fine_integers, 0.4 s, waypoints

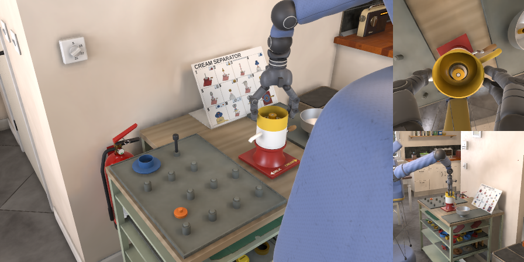R 704 -185 216, 1 1 -100, -26 -97 -1, 113, tips 0 -70 177, 15 66 178, -15 66 178. Base. Camera -289 521 849, 80 -33 -51, -39 -92 -3
70408,-18459,21551,-31068,4057,-91,11285,0,-6967,17664,1517,6576,17785,-1517,6559,17766,0,0,0

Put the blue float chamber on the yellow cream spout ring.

70445,-18518,22507,-31060,4056,-97,11738,0,-7084,17662,1517,6873,17777,-1517,6931,17757,1,-2,1
